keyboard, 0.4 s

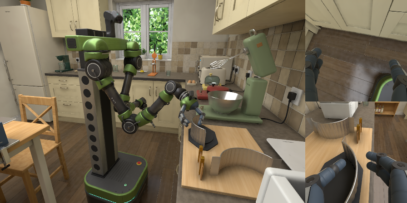R 184 322 646, 0 48 -88, -100 -5 -3, 39, tips 0 -29 145, 12 27 146, -12 28 147. L 19 708 1446, 56 81 19, 0 23 -97, 126, tips 0 75 145, 12 -74 147, -12 -74 147. Base. Camera 1307, 0 33 95, 100 -1 0

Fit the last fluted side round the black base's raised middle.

R> d27 r72 s7 k6 l8
